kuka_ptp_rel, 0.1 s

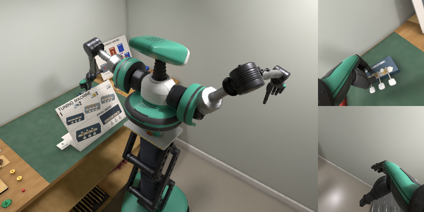R joints 15 147 -28 112 -28 35 163, 391 -450 419, 0 0 -100, 100 0 0, 96, tips 15 -12 123, 21 106 124, 4 106 125, -13 107 122, -28 104 102. L joints -5 108 -71 83 54 -21 128, 113 775 57, -2 0 -100, 8 -100 -1, 0, tips 15 -36 124, 16 -57 126, 6 -44 66, -10 -40 59, -21 -40 53. Torso joints 401. Base. Camera -746 -526 1092, 64 44 -62, 60 -80 5

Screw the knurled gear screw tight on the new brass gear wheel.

R: PTP_REL {A1 -0.16, A2 -0.16, A3 0.01, A4 -0.20, A5 -0.02, A6 0.02, A7 -0.07}
L: PTP_REL {A1 -0.13, A2 0.16, A3 -0.01, A4 0.12, A5 -0.38, A6 0.47, A7 -0.24}
L: GRIP(0.5)
L: SET_little({little_x -0.2, little_y -0.6, little_z -1.1})
